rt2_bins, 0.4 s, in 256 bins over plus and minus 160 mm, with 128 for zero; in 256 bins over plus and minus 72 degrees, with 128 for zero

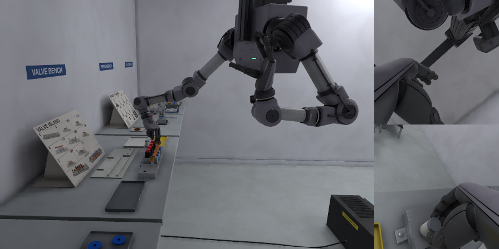R 426 -437 72, 0 -1 -100, -40 92 -1, 17, tips 14 30 124, 22 65 125, 5 61 124, -11 40 65, -27 38 59. L 245 277 573, 76 -18 62, 61 -13 -78, 96, tips 15 12 123, 26 -105 124, 5 -106 125, -16 -106 122, -40 -102 103. Base. Camera 659 1066 545, -27 -93 -24, -96 27 1

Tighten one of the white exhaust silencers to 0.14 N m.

0 128 128 129 128 128 47 251 128 131 127 128 126 128 128 126 128 128 128 126 128 128 127 128 128 128 128 128 128 0 128 128 128 128 128 128 128 128 128 128 128 128 128 128 128 128 128 128
